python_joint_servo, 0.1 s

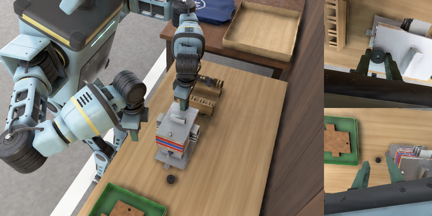R joints 119 60 -82 118 -81 101 -137, 421 -285 272, 0 -1 -100, -28 96 0, 37. L joints 112 3 -89 76 89 -91 -107, 505 -46 190, 1 0 -100, -1 -100 0, 30. Torso joints 441. Base. Camera 714 -720 1005, -27 59 -77, 92 39 -2
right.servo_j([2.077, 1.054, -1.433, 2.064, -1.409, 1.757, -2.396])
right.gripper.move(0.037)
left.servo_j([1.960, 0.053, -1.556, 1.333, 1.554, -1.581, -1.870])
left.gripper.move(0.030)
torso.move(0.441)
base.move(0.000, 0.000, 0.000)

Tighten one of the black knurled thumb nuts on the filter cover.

right.servo_j([2.076, 1.054, -1.434, 2.064, -1.410, 1.757, -2.396])
left.servo_j([1.960, 0.055, -1.558, 1.334, 1.557, -1.576, -2.364])
left.gripper.move(0.012)
